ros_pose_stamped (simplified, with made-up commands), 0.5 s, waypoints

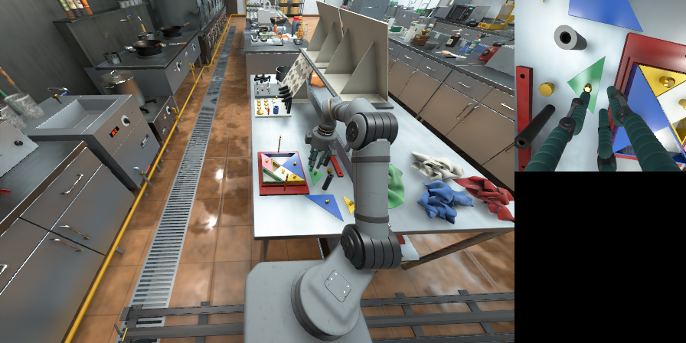R 590 -127 898, -2 0 -100, -81 59 2, 33. Base. Camera 18 166 1512, 66 -2 -75, -3 -100 0
pose: {position: {x: 0.5902, y: -0.1266, z: 0.8981}, orientation: {x: 0.455, y: -0.890, z: -0.005, w: 0.006}}
gripper: {position: 0.0333}
base: {forward: 0.0000, left: 0.0000, turn_left: 0.000}

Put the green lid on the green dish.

pose: {position: {x: 0.5914, y: -0.1499, z: 0.8821}, orientation: {x: 0.502, y: -0.865, z: -0.001, w: 0.005}}
base: {forward: -0.0001, left: -0.0003, turn_left: 0.000}
